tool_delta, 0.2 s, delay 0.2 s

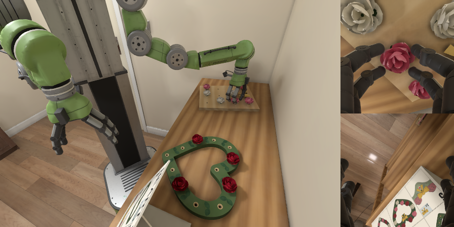R -261 303 315, 0 100 0, 98 0 18, 126, tips 18 -74 147, 18 74 147, -18 74 147, -18 -74 147. L 317 464 738, -1 100 0, 76 1 65, 34, tips 19 25 146, 18 -25 147, -18 -25 146, -18 25 146. Base. Camera 512, -5 58 81, 100 8 0

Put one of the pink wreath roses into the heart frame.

R500500500500500500500 L500500477500500500483t500493498i500509498m500509497r500491497 B500500500
